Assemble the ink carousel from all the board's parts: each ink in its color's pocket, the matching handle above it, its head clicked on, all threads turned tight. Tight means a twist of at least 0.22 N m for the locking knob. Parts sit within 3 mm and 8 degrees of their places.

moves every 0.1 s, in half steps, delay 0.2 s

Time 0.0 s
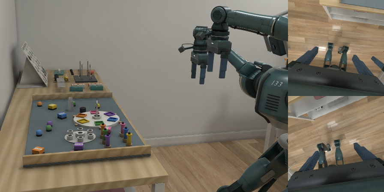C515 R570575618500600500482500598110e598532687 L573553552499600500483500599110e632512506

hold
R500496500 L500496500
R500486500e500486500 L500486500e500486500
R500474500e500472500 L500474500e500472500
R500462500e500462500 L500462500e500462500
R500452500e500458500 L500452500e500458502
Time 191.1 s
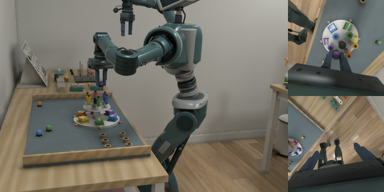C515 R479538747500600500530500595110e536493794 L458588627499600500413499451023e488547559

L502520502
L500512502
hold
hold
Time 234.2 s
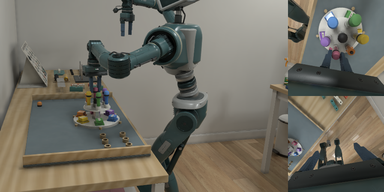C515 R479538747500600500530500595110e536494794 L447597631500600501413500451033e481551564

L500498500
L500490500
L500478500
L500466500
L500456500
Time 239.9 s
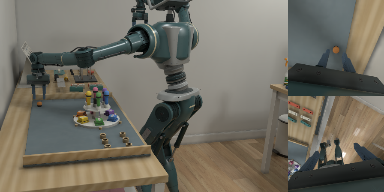C515 R498538801500600500561500579110e568493826 L367618667499600501401499484040e435556634

L500534500
L500528500
L500522500
L500514500
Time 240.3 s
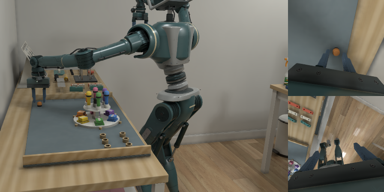C515 R498538801500600500561500579110e568493826 L368625667499600500401500485040e435558635

L500508500
hold
hold
L500500500498500500474
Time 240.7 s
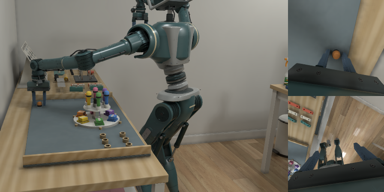C515 R498538801500600500561500579110e568493826 L368627667499600500401499485040e435559636

hold
hold
hold
hold
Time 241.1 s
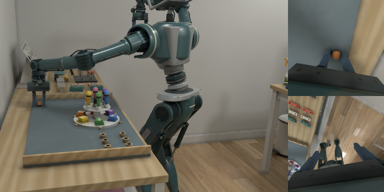C515 R498538801500600500561500579110e568493826 L368628667500600500401500485026e435559636

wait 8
L500500498
hold
hold
hold
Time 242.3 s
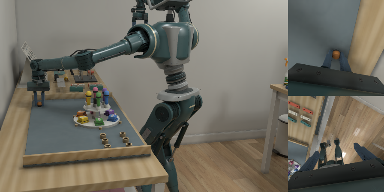C515 R498538801500600500561500579110e568493826 L368627667500600500401500485023e435559636

L504488499
L511478494
L523470486
L537466476
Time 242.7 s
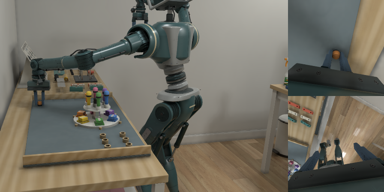C515 R498538801500600500561500579110e568493826 L369625666499600499401499485023e436558634

L553462466
L564458458
L571456453
L573456452
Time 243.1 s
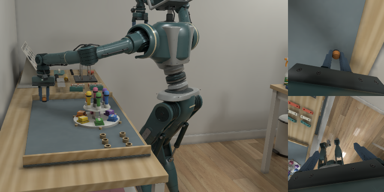C515 R498538801500600500561500579110e568493826 L380617659499600499401499485023e443548621

L575458452
L578458451e564410456
L578458449502498498500e569414465
L578458449e576418471
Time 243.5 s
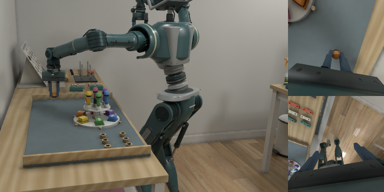C515 R498538801500600500561500579110e568493826 L396607649499600499401499485023e456528610

L578460449e577428479
L576462450
L578462449
L578462449
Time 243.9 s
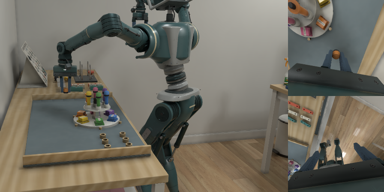C515 R498538801500600500561500579110e568493826 L414598638499600500401499484023e473511605

L578466451
L578470451
L566478457e585480501
L553488466
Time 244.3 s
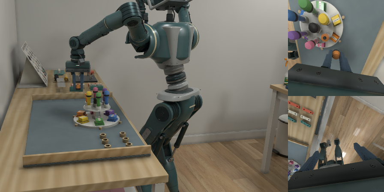C515 R498538801500600500561500579110e568493826 L429592629499600500401499484023e489503604

L532506477
L516518489
L505516497
L500510500
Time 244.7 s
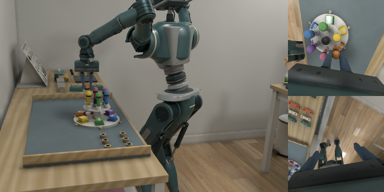C515 R498538801500600500561500579110e568493826 L439591622499600500401499484023e503500605

hold
hold
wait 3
L498504500
L498508502
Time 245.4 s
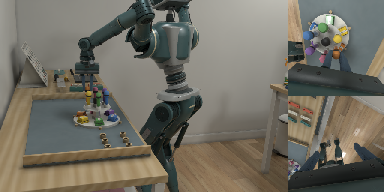C515 R498538801500600500561500579110e568493826 L439593622500600500401499484023e502500605

L498510500
L500512500
L500512500
L500514500
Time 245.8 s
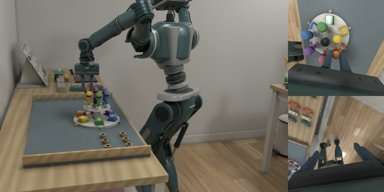C515 R498538801500600500561500579110e568493826 L439594622499600500401499484023e501501605

L500514498
hold
hold
L500506498
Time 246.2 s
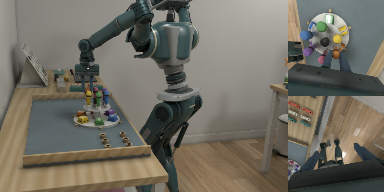C515 R498538801500600500561500579110e568493826 L439595622499600500401499484023e501501604

L500500498
L500496500
L500494500
L500494500
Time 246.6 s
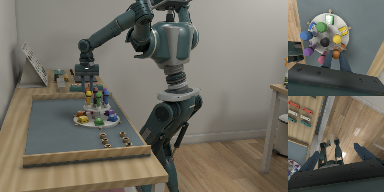C515 R498538801500600500561500579110e568494826 L439594622499600500401499484023e501501605

hold
hold
hold
hold
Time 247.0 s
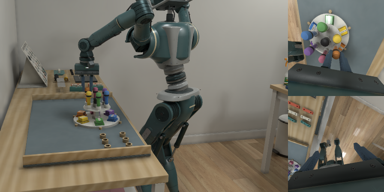C515 R498538801500600500561500579110e568493826 L439594622500600500401499484023e502500605

L500502500
L500504500
L500506500
L500508500
L500512500
L500516500
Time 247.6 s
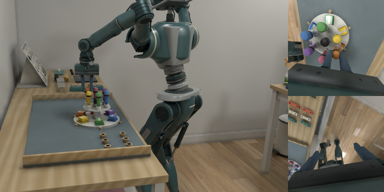C515 R498538801500600500561500579110e568493826 L439594622499600500401499484023e501500605

hold
hold
L500510500
L502504500
L502500500
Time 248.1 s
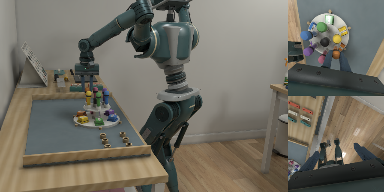C515 R498538801500600500561500579110e568493826 L439594622499600500401499484023e501500605

L500496500
hold
hold
hold
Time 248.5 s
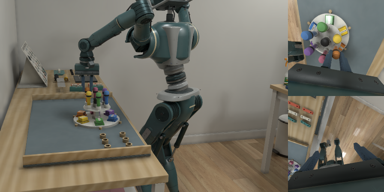C515 R498538801500600500561500579110e568493826 L439593622499600500401499484023e501500605

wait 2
L500502500
L500506500
L500508500
L500508500
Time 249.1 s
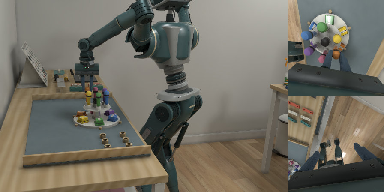C515 R498538801500600500561500579110e568493826 L439594622499600500401499484023e501500605

L500512500
L500516498
hold
hold
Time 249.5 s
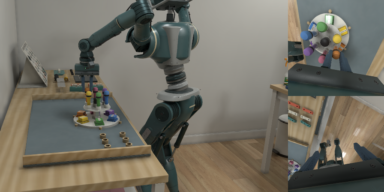C515 R498538801500600500561500579110e568493826 L439594622499600500401499484023e501500605

L500516500
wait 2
L500510500
L500504500
L500500498
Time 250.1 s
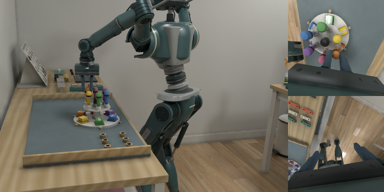C515 R498538801500600500561500579110e568493826 L439594622499600500401499484023e501500605

L500496500
L500496500
hold
hold
